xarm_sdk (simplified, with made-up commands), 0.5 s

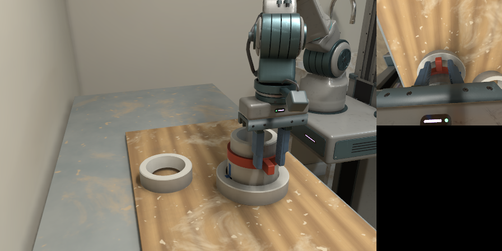R 446 418 111, 1 0 -100, 100 0 1, 34. Base. Camera 703 919 416, -19 -90 -39, -97 22 -3
arm.set_servo_cartesian([445.7, 418.3, 111.0, 179.6, 0.1, 90.1])
arm.set_gripper_position(262)
base.move(0.0, 0.0, 0.0)

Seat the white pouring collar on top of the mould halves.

arm.set_servo_cartesian([474.1, 362.4, 181.2, 173.6, 0.4, 96.2])
arm.set_gripper_position(339)
